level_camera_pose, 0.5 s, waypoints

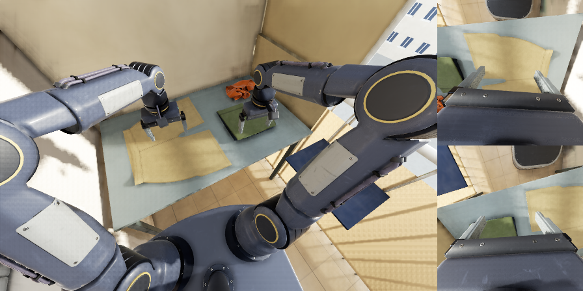R 145 485 426, 0 100 0, -95 0 -31, 110. L -183 456 367, 0 100 0, -95 0 -31, 110. Base. Camera 1541, 0 82 57, 100 0 0
R536621357500600500405500469110 L454614342500600500405500469110 B500500500

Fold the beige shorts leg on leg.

R536622357500600500405500469110 B558472638
